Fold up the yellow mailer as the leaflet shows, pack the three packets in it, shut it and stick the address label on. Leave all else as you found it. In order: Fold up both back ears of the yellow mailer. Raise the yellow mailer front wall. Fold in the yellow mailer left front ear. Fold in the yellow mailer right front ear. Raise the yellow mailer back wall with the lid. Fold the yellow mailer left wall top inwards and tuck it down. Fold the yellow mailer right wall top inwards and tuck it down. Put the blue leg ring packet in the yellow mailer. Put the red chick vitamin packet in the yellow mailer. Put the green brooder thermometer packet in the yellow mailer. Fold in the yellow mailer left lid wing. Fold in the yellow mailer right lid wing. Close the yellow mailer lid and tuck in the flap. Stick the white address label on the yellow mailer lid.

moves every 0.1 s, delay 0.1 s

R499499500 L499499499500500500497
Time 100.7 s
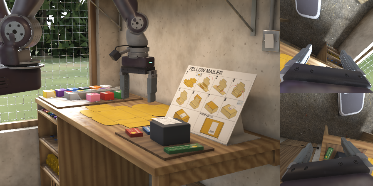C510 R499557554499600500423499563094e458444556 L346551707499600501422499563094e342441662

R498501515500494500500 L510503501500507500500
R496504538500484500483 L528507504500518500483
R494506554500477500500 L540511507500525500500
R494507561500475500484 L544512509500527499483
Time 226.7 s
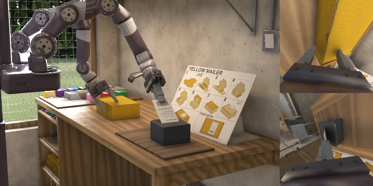C510 R523578641529571436471571565000e466480671 L465599731556583502577448536070e426483730

R498480502
hold
R499499500
hold
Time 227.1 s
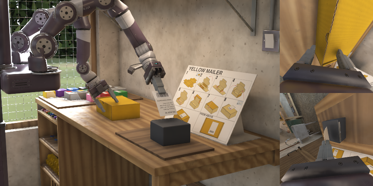C510 R523569642529571436471571565000e463474670 L465599731556583502577448536070e426483730

R497499504500499500500 L498499501
R489498520500492500500 L497481504497501503500
R480497539500483500500 L496463509495500505489
R474495550500479500500 L497461522497498506500
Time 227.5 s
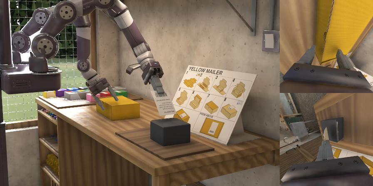C510 R521569647534571438466571562000e461473672 L465594731553585500579450537070e424480732

R473497552500478500500 L499471535500495508472
R475500552500478500500 L502478545501494512500
R476502551500478501500 L505481548501494514486
R476502551501477501500 L505484545501495514500
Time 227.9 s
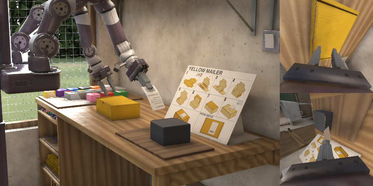C510 R510568668552570451449571548000e451468680 L465583746541591502582462542023e416468742

R475502550501478500500 L503488538501497512493
R475501547501479500500 L502492529496500508500
R477501544500480500500 L503496519490502504494
R481501539500483500500 L505500511486504501500
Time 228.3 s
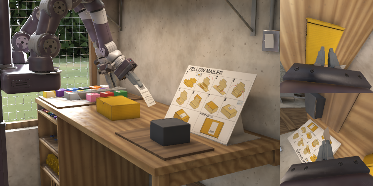C510 R500569689564570469437571531000e441465687 L467579760527596500586476545008e414466751

R485501532500486500500 L506502507485504499500
R487500527501488501500e488501504 L507501506484504498500e503508513
R487500525501488501500 L506501505484504498492
R484500531500486500500 L508503506482504499500
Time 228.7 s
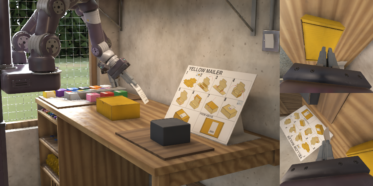C510 R494570702569571483432571518000e436465691 L469580764526594478588486545000e415470760

R479500541500482500500 L511507508481503500500
R476500549500479500500 L510507507486502500500
R476500551500478500500 L504503503494501500500
R475500550501477500500
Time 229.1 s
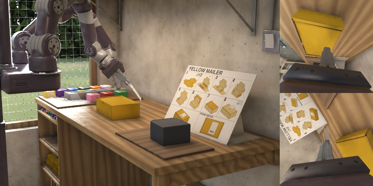C510 R486570719571570500430571499000e430465695 L473582767525587457590496543000e419480770

R474500549501477500500
R475499547501478500500
R478499545500480501500
R484500533500485501500 L500500500
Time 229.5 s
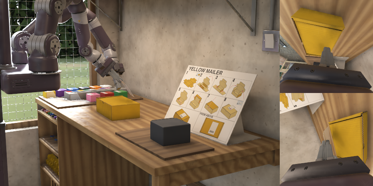C510 R476570740568570523434571477000e424466699 L473582766525587457590496543000e419481771

R493500516
hold
hold
hold
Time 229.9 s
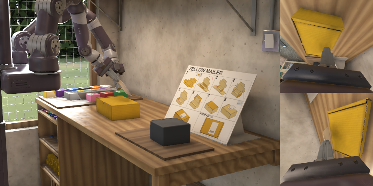C510 R473570746565571529435571471000e423467701 L473582767525587457590496543000e419481771

hold
hold
R500499498 L500499498
hold
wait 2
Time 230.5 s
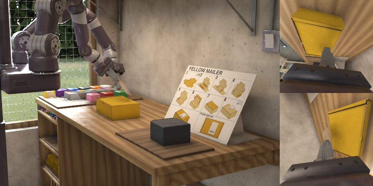C510 R473570746565571529435571471000e423467701 L473582766525587457590496543000e419481771

R500501499
R501509500
R501517500
R495519497
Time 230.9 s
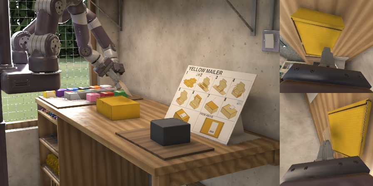C510 R474572746565571529435571471000e423468702 L473582766525587457590496543000e419481771

R488517494 L501500498
R485516493e494513504 L505501490498500499500e502502500
R486517493 L510503482e509507494
R487519494 L513505477497501499500e511509491
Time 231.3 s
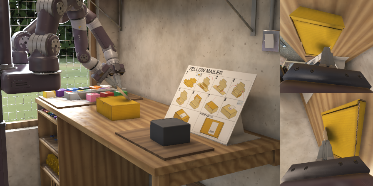C510 R470579744565571529436571471000e423474705 L474583765525586456590496543000e420481770

R489520494 L514506477497501499500e510511491
R492521495 L513507478497500498500
R493520497 L512508478498500498500
R495512498 L510510478498500498500
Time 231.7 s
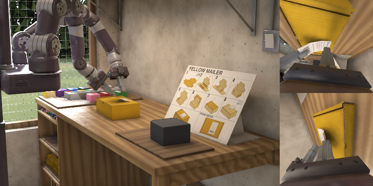C510 R466588742565571529436571471000e422480708 L480586756526584452591496542000e424485766

L509511479497500498500
L505510486
L501508494
L499507499
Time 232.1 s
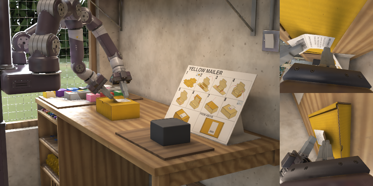C510 R465591742565571529436571471000e421483709 L484590748527582450591496542000e427490763

L498507500
L499504500
hold
hold
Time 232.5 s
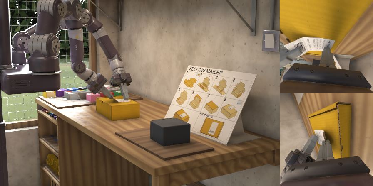C510 R465591742565571529436571471000e422483709 L484592748528582449591496542000e428492764

R502497500500500500514
R503495501500500500522
R499496499
R493497494
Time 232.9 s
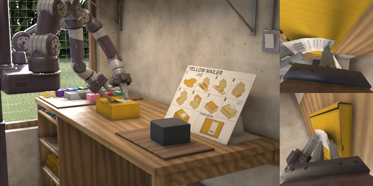C510 R466591742565570529436571471022e422483709 L484592748528582449590496542000e428492764

R492496482
R495492471 L499501500
R502489465 L499495499
R509487465 L496490498
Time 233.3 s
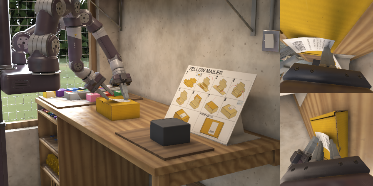C510 R463589737565571529436571471022e421480706 L484592748528582449591496542000e428492764

R513486466 L482490492
R515485468500500500507 L469497486
R517485470 L474506488
R520486471500501499513 L489511495
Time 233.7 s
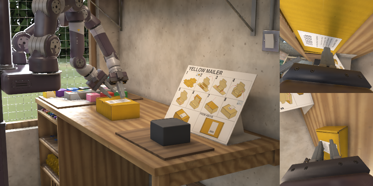C510 R468583722564571529435571471024e425474696 L478590745528582450590496543000e425486762

R523486473 L498509499500500501500
R525487474500500500508 L500504500
R525487474
R523488475
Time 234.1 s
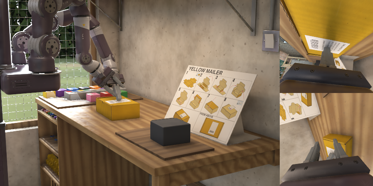C510 R478578710564571530435571471045e431469684 L475593744527582449590496543000e426487762

R514492485499501499500
R505496495
hold
R499499500
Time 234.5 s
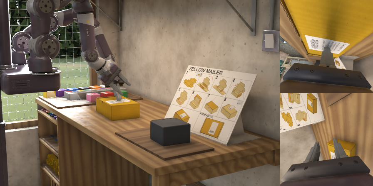C510 R484574704565571529436571471045e433466678 L475593744527582450590496543000e426487762

L499501500
L499495500
L497490498
L483490492
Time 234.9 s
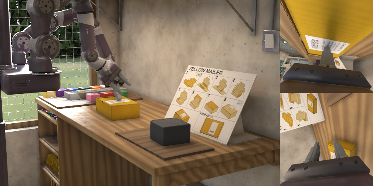C510 R484574704565571529436571471045e433466678 L475592744527582449590496543000e425487762

L469496486
L475505489
L489511496
L498510500
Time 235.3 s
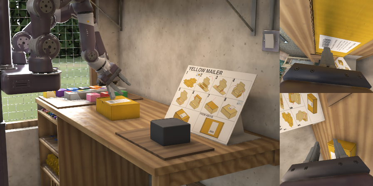C510 R484574703565570529436571471045e433466678 L467591740528582450590496543000e422482760

hold
hold
hold
L500494500
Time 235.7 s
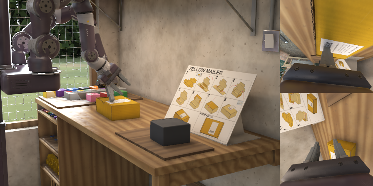C510 R484574703565571529436571471045e433466678 L466593740527582449590496542000e423484761

L499486502501500500510
L494475511500500500509
L488470523500500500516
L484475534
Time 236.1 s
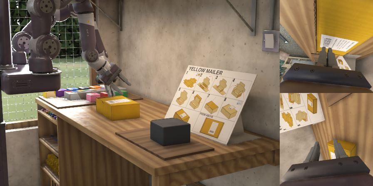C510 R484575704565571529436571471045e433466678 L466588742527582450590496543008e421479761

L483483540500500500511
L483489543
L482492543500500500508
L482492543
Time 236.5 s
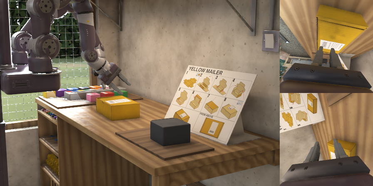C510 R484574704565571529436571471045e433466678 L458580760528582450590496543032e413474770

L482492543500501500508
L482492543
L482493541
L488496525
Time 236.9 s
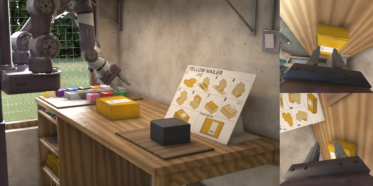C510 R484574704565571529436571471045e433466678 L451577778528582449591496542040e406474780

L495498510
hold
hold
hold
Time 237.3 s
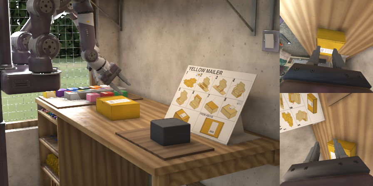C510 R484574704565571529436571471045e433466678 L449576782527582449591496542040e404474783

hold
hold
hold
hold
hold
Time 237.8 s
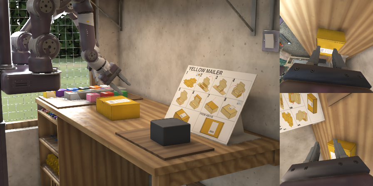C510 R484574704565571529436571471045e433466678 L449576782527582450591496542040e404474783

hold
hold
hold
hold
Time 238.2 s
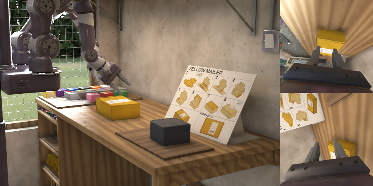C510 R484574704565571529436571471045e433466678 L449576782527582450591496542040e404474783

hold
hold
hold
hold
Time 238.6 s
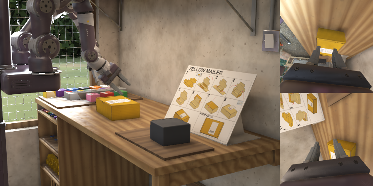C510 R484574704565571529436571471045e433466678 L449576782527582450591496542040e404474783

done
